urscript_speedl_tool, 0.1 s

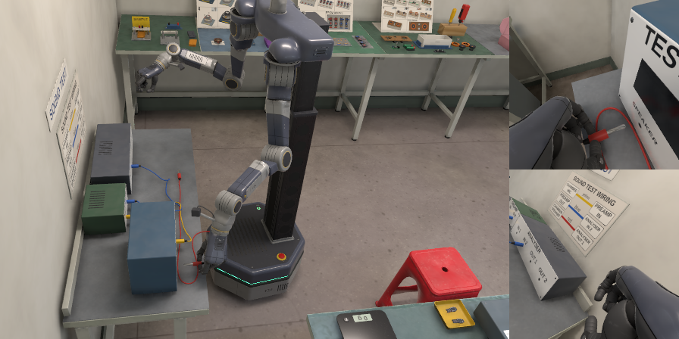R -409 1026 1785, -28 90 -33, -59 -43 -68, 13, tips 17 28 106, 17 67 108, 7 44 74, -10 40 66, -22 39 60. L -80 1173 951, -46 88 11, -21 -23 95, 1, tips 18 -36 106, 18 -58 108, 6 -45 63, -10 -43 56, -22 -41 51. Base. Camera 1198, 6 62 78, 100 -9 0

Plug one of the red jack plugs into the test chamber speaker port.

speedl(in_tool([0.000, 0.000, 0.000, 0.00, 0.00, 0.00]), a=5) # right
rq_move(221) # right
set_thumb([0.000, 0.000, 0.000]) # right
set_index([0.000, 0.000, 0.000]) # right
set_middle([0.000, 0.000, 0.000]) # right
set_ring([0.000, 0.000, 0.000]) # right
set_little([0.000, 0.000, 0.000]) # right
speedl(in_tool([0.006, -0.001, 0.007, 0.00, 0.00, 0.00]), a=5) # left
rq_move(255) # left
set_thumb([-0.010, 0.040, 0.030]) # left
set_index([-0.010, -0.040, 0.030]) # left
set_middle([0.000, 0.000, -0.009]) # left
set_ring([0.000, 0.000, 0.000]) # left
set_little([-0.003, -0.008, -0.016]) # left
set_base([0.000, 0.000, 0.00])
